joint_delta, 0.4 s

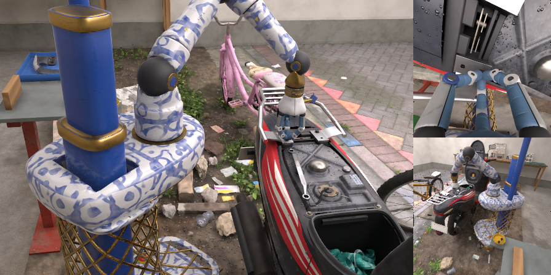R joints -7 48 -51 111 51 47 67, 428 -228 55, 0 0 -100, -77 -64 0, 0, tips 0 -8 143, 6 5 144, -9 3 144. Torso joints 479. Base. Camera -672 -775 705, 68 55 -49, 64 -76 3

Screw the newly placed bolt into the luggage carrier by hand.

R501499502500498499496522t500489503i511504503m492507502 B500500500
